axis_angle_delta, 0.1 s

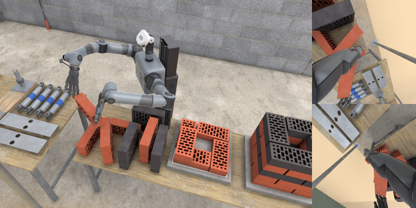R 671 152 463, 42 90 -10, -2 -11 -99, 28, tips 58 103 74, 33 142 97, 6 153 101, -22 148 92. L 580 382 458, 93 -26 -27, 23 -18 96, 28, tips 58 -103 74, 33 -143 97, 6 -153 101, -23 -150 89. Base. Camera 527 1338 1455, -27 -64 -72, -94 34 5

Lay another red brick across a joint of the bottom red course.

right position: -1.0 1.6 1.2; rotation: 0.86 0.41 -0.32 7.2; gripper: 2.8; thumb: 0.0 0.0 0.0; index: 0.0 0.0 0.0; middle: 0.0 0.0 0.0; ring: 0.4 -3.1 2.6
left position: 0.4 -1.4 1.1; rotation: -0.85 -0.29 0.44 7.2; gripper: 2.8; thumb: 0.0 0.0 -0.1; index: 0.0 0.0 0.0; middle: 0.0 0.1 0.0; ring: 0.4 3.1 2.8
base: -0.2 0.0 0.2
